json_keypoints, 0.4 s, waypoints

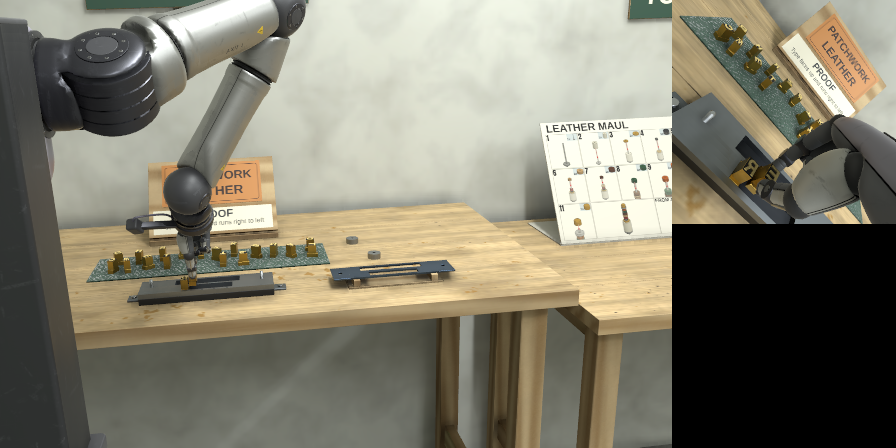R 352 -206 50, 12 2 -99, 99 -1 12, 4, tips 14 27 104, 13 51 105, 6 37 53, -8 36 46. Base. Camera -750 -312 435, 95 -12 -28, -14 -99 -3
{"arm": {"points": [338.4, -208.1, 169.7, 340.3, -206.1, 49.1, 364.3, -206.4, 51.9], "thumb": [13.6, 27.3, 104.1], "index": [13.0, 50.8, 105.4], "middle": [5.7, 37.4, 53.0], "ring": [-8.5, 36.0, 46.3]}, "base": [0.0, 0.0, 0.000]}

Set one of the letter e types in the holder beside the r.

{"arm": {"points": [335.5, -207.4, 162.4, 340.4, -205.4, 42.1, 360.2, -205.6, 44.5], "thumb": [14.9, 38.9, 100.3], "index": [15.0, 39.9, 102.1], "middle": [5.6, 37.4, 52.9]}}
